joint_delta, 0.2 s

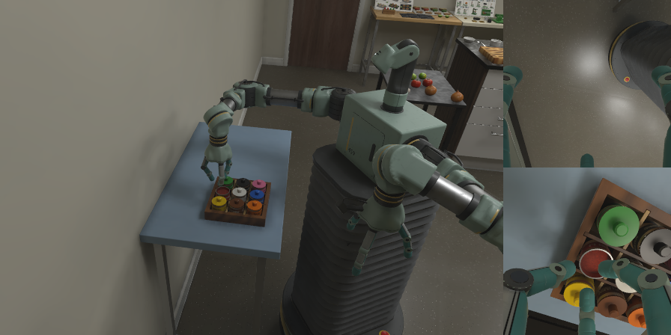R joints 85 43 -81 100 -132 117 52, 511 -230 106, 1 1 -100, -81 58 0, 30, tips 0 -23 146, 20 11 146, -20 11 146. L joints 128 72 -99 125 -114 133 -83, 329 354 264, 0 0 -100, 0 -100 0, 142, tips 0 82 147, 71 -41 147, -71 -41 147. Torso joints 332. Base. Camera 849 810 908, -34 -75 -57, -92 38 4

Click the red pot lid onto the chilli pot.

R493605496536514481441501t500501500i500500500m500500500 L500500499499499500499500 B500500500
